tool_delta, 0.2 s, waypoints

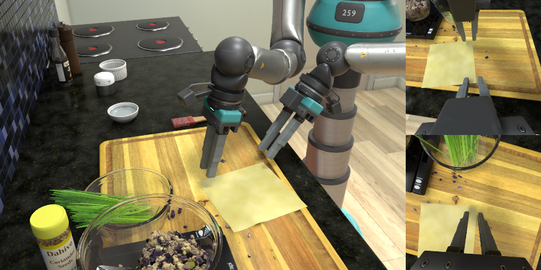R 0 459 613, -22 97 -11, -40 1 92, 21. L 127 459 672, -57 78 -25, -40 0 92, 21. Camera 517, -1 53 85, 100 2 0

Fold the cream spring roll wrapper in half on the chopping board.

R501504515 L495499512
